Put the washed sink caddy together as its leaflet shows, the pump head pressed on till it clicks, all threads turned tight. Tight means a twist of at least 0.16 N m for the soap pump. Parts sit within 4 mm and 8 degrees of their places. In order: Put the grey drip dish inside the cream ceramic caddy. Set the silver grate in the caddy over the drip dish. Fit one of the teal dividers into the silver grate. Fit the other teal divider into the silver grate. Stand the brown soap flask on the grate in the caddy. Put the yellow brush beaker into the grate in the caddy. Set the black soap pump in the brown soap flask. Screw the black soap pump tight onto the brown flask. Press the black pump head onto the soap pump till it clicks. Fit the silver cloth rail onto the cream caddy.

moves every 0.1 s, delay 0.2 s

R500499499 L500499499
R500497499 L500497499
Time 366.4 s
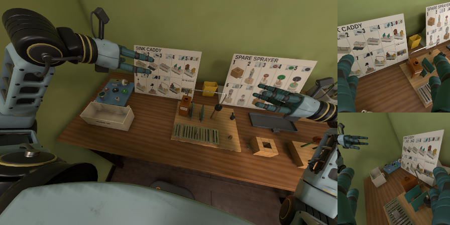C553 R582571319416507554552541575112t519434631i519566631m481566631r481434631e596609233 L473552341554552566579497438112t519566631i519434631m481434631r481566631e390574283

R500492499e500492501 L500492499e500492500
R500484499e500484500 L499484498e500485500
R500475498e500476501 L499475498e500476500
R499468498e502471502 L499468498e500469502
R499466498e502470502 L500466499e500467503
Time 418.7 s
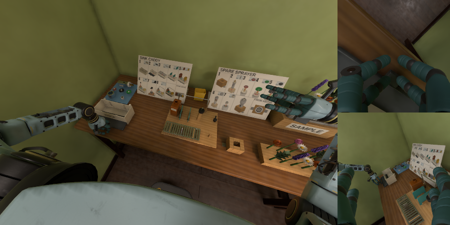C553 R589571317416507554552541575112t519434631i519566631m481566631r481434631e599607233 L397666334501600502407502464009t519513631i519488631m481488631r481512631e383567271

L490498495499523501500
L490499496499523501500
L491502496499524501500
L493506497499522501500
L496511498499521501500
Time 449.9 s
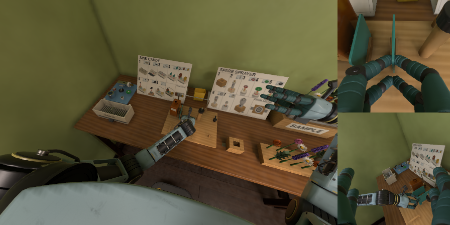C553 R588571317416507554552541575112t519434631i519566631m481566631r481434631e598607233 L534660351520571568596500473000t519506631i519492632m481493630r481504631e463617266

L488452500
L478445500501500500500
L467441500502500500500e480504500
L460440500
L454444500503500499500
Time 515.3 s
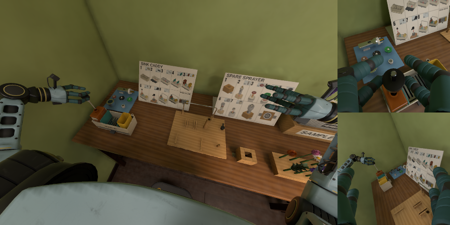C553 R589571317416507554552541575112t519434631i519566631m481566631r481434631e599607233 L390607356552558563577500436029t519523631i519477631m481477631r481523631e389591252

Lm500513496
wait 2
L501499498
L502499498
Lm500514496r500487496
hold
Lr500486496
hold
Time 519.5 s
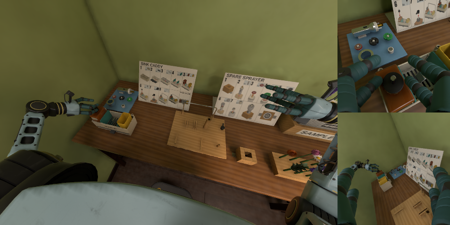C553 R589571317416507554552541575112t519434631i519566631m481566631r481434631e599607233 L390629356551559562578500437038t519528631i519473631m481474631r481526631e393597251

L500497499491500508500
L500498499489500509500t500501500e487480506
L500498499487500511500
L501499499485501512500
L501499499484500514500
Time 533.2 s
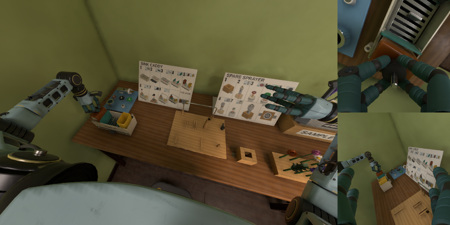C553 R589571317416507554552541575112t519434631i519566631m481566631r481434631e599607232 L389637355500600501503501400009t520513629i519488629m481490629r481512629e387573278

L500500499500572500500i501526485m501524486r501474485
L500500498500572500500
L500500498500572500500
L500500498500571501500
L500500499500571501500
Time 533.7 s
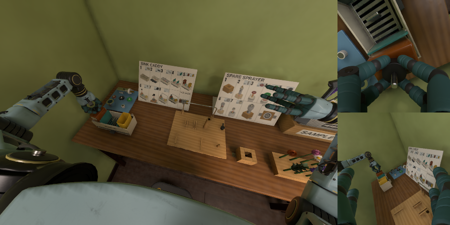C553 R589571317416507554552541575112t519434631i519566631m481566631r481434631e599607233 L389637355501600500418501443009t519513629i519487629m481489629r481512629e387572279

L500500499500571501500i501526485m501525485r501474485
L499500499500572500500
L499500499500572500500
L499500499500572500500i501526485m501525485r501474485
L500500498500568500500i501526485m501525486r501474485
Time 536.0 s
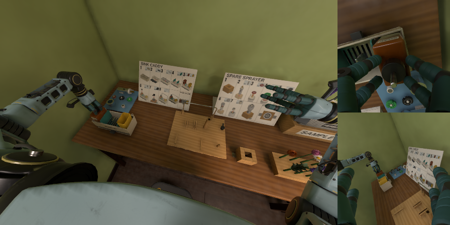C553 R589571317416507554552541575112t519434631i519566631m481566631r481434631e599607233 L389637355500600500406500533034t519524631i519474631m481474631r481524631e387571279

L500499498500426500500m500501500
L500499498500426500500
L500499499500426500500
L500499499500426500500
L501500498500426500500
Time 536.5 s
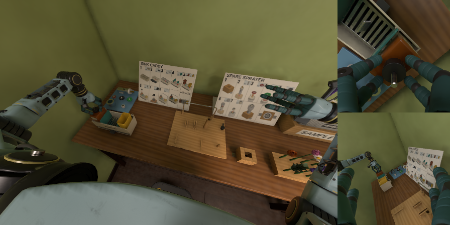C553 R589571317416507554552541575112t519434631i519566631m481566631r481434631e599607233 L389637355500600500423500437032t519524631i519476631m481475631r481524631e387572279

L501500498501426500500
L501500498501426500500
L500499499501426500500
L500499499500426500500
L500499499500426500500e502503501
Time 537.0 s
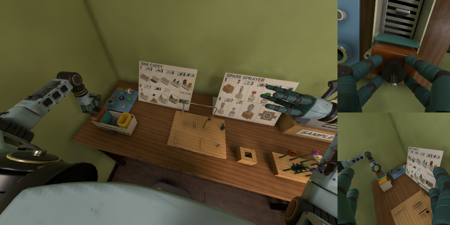C553 R589571317416507554552541575112t519434631i519566631m481566631r481434631e599607233 L389638355500600500514500401032t519524631i519476631m481476631r481524631e388574278

L501499498500426500500
L500499499500426500500
L500499498500426500500
L500499499501426500500
L501499498500426500500t500496500i500504500m500504500r500496500
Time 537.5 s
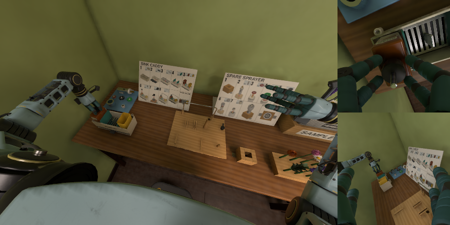C553 R589571317416507554552541575112t519434631i519566631m481566631r481434631e599607232 L389638355500600500592500461032t519524631i519476631m481476631r481524631e388576278

L501499498500426500500t500493498i500511497m500511497r500489497
L501499498500430500500t500497500i500504500m500504500r500496500
L500499499500449501500t500492498i500512496m500512496r500487496
L500499499500471501500t500501501i500498501m500498501r500502501
Li500497501r500503501
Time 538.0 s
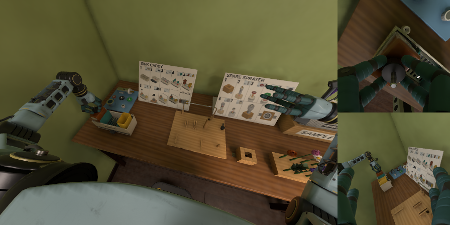C553 R589571317416507554552541575112t519434631i519566631m481566631r481434631e599607232 L389637355500600500585500553019t519518630i519483630m481483630r481517630e389578278

Lt500498500i500504499m500504500r500495499
Lt500484493i500524489m500523489r500476489
Lt500473486i500538476m500538476r500461475
Lt499474485i500539473m500538473r500461472
L501499498500503500500t499477487i500537474m500533477r500465475
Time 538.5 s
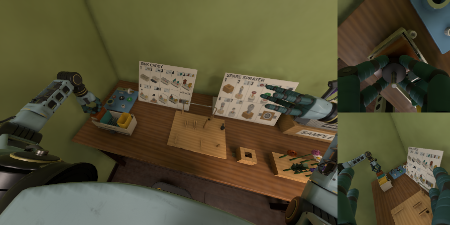C553 R589571317416507554552541575112t519434631i519566631m481566631r481434631e599607232 L389638355500600500579500562011t520513629i519486629m481489628r481512629e390579278

L501499498500522500500t498479489i500535477m500530480r500467478
L501499498500544500500t498480489i500533478m500529481r500468478
L500499499500561500500t498481490i500533479m500528482r500468479
L500499499500569500500i500532479r500469480
L500499499500572500500i500532480m500527483
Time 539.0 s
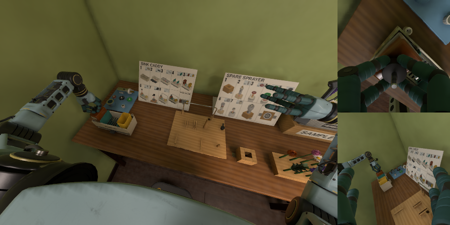C553 R589571317416507554552541575112t519434631i519566631m481566631r481434631e599607232 L389638355499600500596501529009t520512628i519487629m481490628r481511629e389578278

L500499498500571500500
L501500498500559499500
L501501498500547499500t498482491r500470481
L500501498500547500500
L500500499500554500500
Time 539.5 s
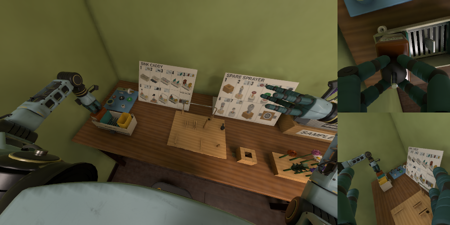C553 R589571317416507554552541575112t519434631i519566631m481566631r481434631e599607232 L389638355500600500583500444009t520512628i519487629m481490628r481511629e388576278

L501499498500563500500
L501499498500567500500i501531480m501526484r501470481
L500499499500569500500
L500499499500569500500
L500499499500569500500
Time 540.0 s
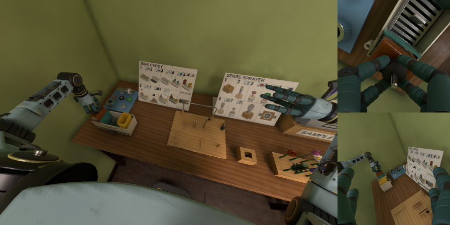C553 R589571317416507554552541575112t519434631i519566631m481566631r481434631e599607232 L389638355500600500515500401009t520512628i519487629m481490628r481511629e388574278

L501499498500569500500
L500500498500569500500
L500499498500566500500
L500499498500548500500
L500499499500528501500t498483492i501531481m501526485r501470482
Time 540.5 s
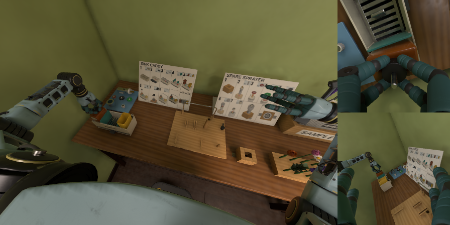C553 R589571317416507554552541575112t519434631i519566631m481566631r481434631e599607232 L389638355501600500428501430009t520512628i519487629m481490628r481511629e387573279

Lt497484492i501531481m501525485r501471482
Li501531481m501524486r501471482
L500499498500502500500i501530481m501523486r501471482
Lt498484492i500529483m500524485r500472483
hold
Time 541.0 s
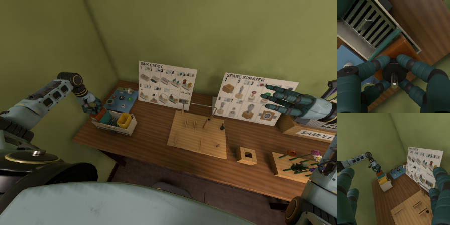C553 R589571317416507554552541575112t519434631i519566631m481566631r481434631e599607232 L389638355500600500414500449008t521511628i519487629m481491628r481512629e387573279

L500499498500503500500t498485493i500528484m500523486r500473484
L500499498500512500500
L500499498500521500500t497486493m500522486
L500499499500520500500i500527485m500521487r500474485
Lt497487494i500526486m500519489r500477487
Lt496489495i500525487m500516490r500478488
Lt496491495i500523488m500514491r500480489
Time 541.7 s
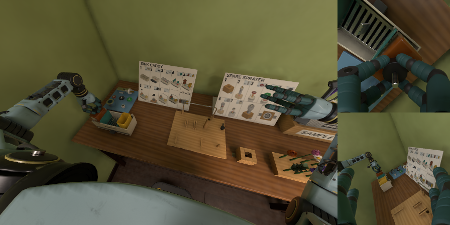C553 R589571317416507554552541575112t519434631i519566631m481566631r481434631e599607232 L389638355501600500407500464007t522510628i519486629m481494627r481510628e387573279

Lt496492496i500521490m500512493r500482491
Lt496493497i500520491m500510494r500483492
Lt496494497i500519491m500509494r500484492
L499499498501497500500i500519492m500509495r500485493
L499499498501490500500i500518492m500508495
L500500498500485500500t496495497r500486493e500498502
L500500498500484500500i500517492m500508495
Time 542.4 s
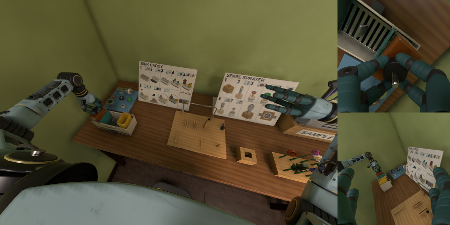C553 R589571317416507554552541575112t519434631i519566631m481566631r481434631e599607232 L389638355501600500406500465008t523510628i519486629m481494627r481511629e387573279

L500500499500488500500t497498499i500510496m500502498r500494497
Lt497508501i500496500m500488502r500508501
Lt498515503i500486502m500479504r500518503
Lt498517503i500484502m500478504r500519503
Lt498515501r500519502
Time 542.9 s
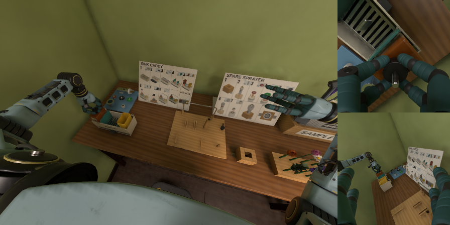C553 R589571317416507554552541575112t519434631i519566631m481566631r481434631e599607232 L389639355501600500414500449015t521516629i519485629m481489628r481513629e387572279

Lt498507500m500493501r500511501
Li500498500m500498500r500503500
Lt499498500r500499500
L500498498r500498500
L500495498r500498500
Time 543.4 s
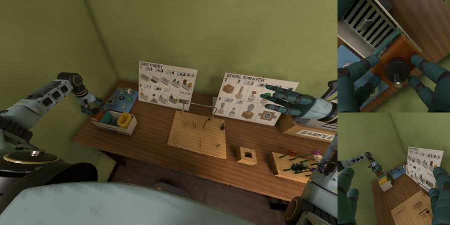C553 R589571317416507554552541575112t519434631i519566631m481566631r481434631e599607232 L389639355501600500414500448045t518532631i519471631m481471631r481531631e387572279

L500489499
L501482499t500499500
L501473499
L501466498500499500500m500501500r500499500
L502467498499497499500t500494499i500509498m500509498r500491498
L506471498498495498500t500497500i500503500m500503500r500497500
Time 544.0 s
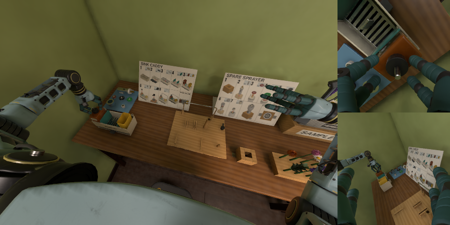C553 R589571317416507554552541575112t519434631i519566631m481566631r481434631e599607232 L390633355501600500414501448042t518529631i519471631m481471631r481529631e386569278

L519479500497491496500t500493499i500511498m500511498r500489498
L533485502496488495500t500501501i500498501m500498501r500502501
L548491503495485494500
L558495504495483493500r500505501
L561497504495482493500t500501500
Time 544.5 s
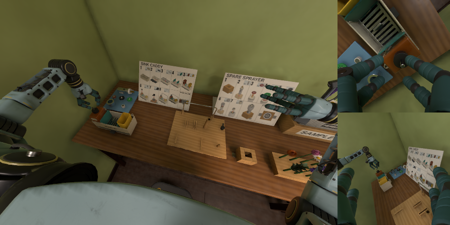C553 R589571317416507554552541575112t519434631i519566631m481566631r481434631e599607233 L396623355505600497420502439031t518525631i519477630m481478630r481523631e388570281

L560499503495483493500
L557499503495484493500
L556499503495484492500
L556499503495484493500
L556499503495484493500
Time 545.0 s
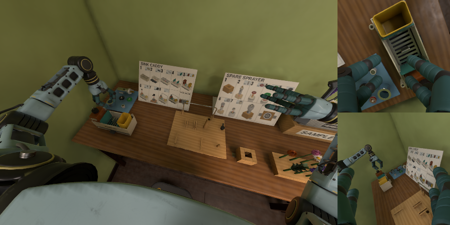C553 R589571317416507554552541575112t519434631i519566631m481566631r481434631e599607232 L419622357515599492437503422037t518526631i519474631m481474631r481526631e395577288

L555500503496484493500
L556500503496484493500
L561500503495483492500
L563501503495482492500
L553506502495483492500
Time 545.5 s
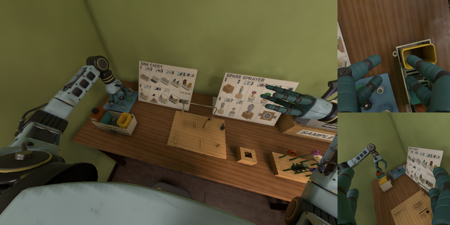C553 R589571317416507554552541575112t519434631i519566631m481566631r481434631e599607232 L442622359526596490457503410037t518526631i519474631m481474631r481526631e404584293

L538509501496486494500
L521508500
L509505499
hold
hold
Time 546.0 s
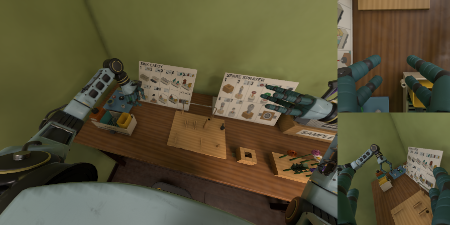C553 R588571317416507554552541575112t519434631i519566631m481566631r481434631e599607232 L459625360535593490475500403037t518526631i519474631m481474631r481526631e410588296

hold
hold
B500501495
B500502487
B501503477
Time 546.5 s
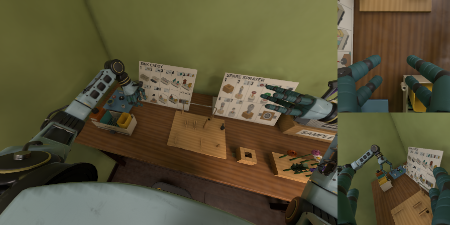C553 R588571317416507554552541575112t519434631i519566631m481566631r481434631e599607232 L460625360536593491475500403037t518526631i519474631m481474631r481526631e410588296

B501503467
B501504458
B502506451
B502507444
B502508437
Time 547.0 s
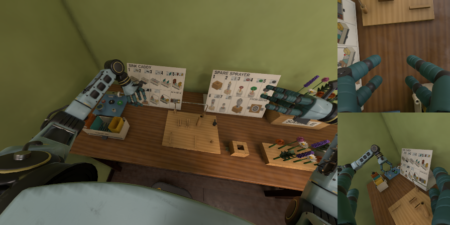C553 R588571317416507554552541575112t519434631i519566631m481566631r481434631e599607232 L460625360536593491475500403037t518526631i519474631m481474631r481526631e410588296

B502508431
B503508426
B503509423
B502510421
B502509420
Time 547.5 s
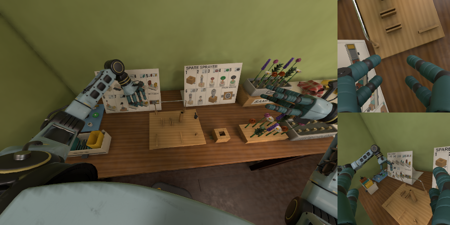C553 R589571317416507554552541575112t519434631i519566631m481566631r481434631e599607232 L460625360536593491475500403037t518526631i519474631m481474631r481526631e411588296

B503509420
B503509421
B503509424
B503509428
B502508432
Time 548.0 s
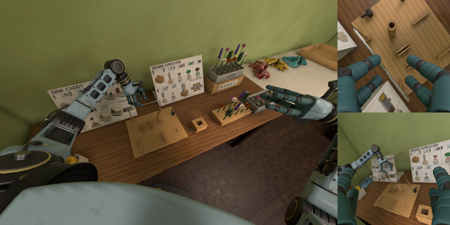C553 R589571317416507554552541575112t519434631i519566631m481566631r481434631e599607232 L460625360536593491475500403037t518526631i519474631m481474631r481526631e411588296

B502507438
B502507445
B501506452
B501504460
B501503469
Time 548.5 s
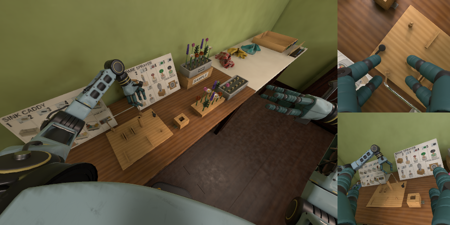C553 R588571317416507554552541575112t519434631i519566631m481566631r481434631e599607232 L460625360536593491475500403037t518526631i519474631m481474631r481526631e410588296

B501503479
B500502488
hold
hold
hold
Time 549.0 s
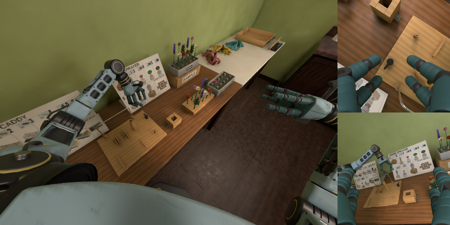C553 R588571317416507554552541575112t519434631i519566631m481566631r481434631e599607232 L460625360536593491475500403037t518526631i519474631m481474631r481526631e410588295

hold
hold
L503519500
L506538502500501500500
L508554503500502500500
